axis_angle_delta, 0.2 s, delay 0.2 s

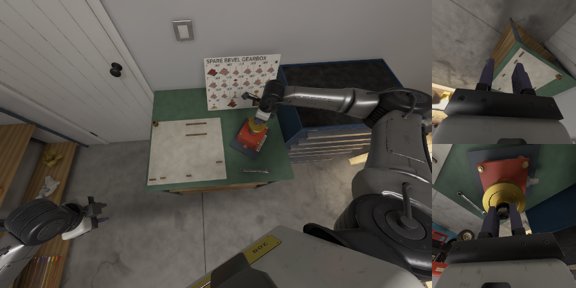R 432 -381 1039, 0 0 -100, 59 -81 0, 23. L 360 330 1098, 0 0 -100, 100 -4 0, 36. Base. Head -28 68. Camera 210 -27 1628, 33 -18 -93, -47 -88 0

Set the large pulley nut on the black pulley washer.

right position: 0.0 0.0 -0.4; rotation: 0.00 0.00 -1.00 27.5; gripper: 1.3
left position: 0.0 0.0 0.0
base: 0.0 0.0 0.0
head: 0.2 0.0
